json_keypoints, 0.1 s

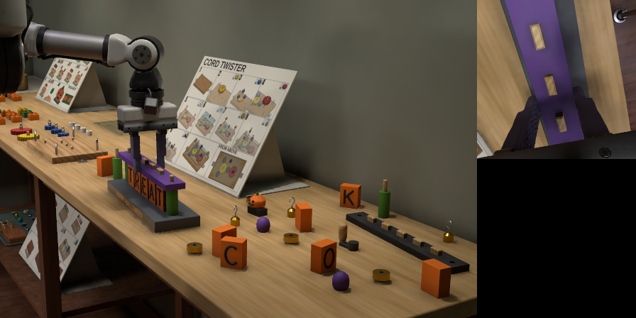R 583 180 91, 0 0 -100, -100 9 0, 39. Base. Camera 16 -1101 434, 51 83 -23, 86 -52 0
{"arm": {"points": [582.7, 180.7, 211.3, 612.6, 177.6, 91.4, 553.7, 183.2, 91.2]}, "base": [0.0, 0.0, 0.000]}

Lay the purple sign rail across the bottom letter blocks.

{"arm": {"points": [582.6, 180.7, 210.3, 619.7, 176.9, 90.6, 546.8, 183.7, 90.1]}, "base": [0.0, 0.2, 0.000]}
